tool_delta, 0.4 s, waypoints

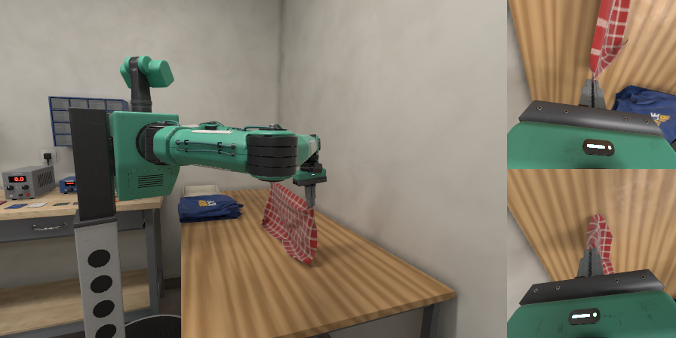R 210 248 834, 11 99 4, -95 11 -28, 3. L 100 252 1240, 11 99 4, -95 11 -28, 3. Base. Camera 477, 0 15 99, 100 -1 0

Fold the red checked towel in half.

R493481442497500500503 L490490441500500500501 B501500500
